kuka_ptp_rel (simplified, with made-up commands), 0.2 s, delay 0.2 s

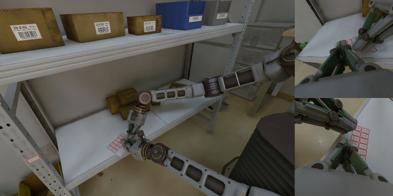R joints 32 41 -25 74 72 -66 -45, 706 -348 28, 40 44 -80, 74 -67 0, 0. L joints 59 -15 -85 35 5 -11 57, 733 -300 46, 67 -63 -38, -70 -72 -3, 0. Torso joints 23. Camera 662 156 607, -9 -83 -55, -99 13 -3

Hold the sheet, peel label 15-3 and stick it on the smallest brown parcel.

L: PTP_REL {A1 -0.72, A2 -1.43, A3 1.44, A4 -2.88, A5 -1.61, A6 1.58, A7 -0.28}
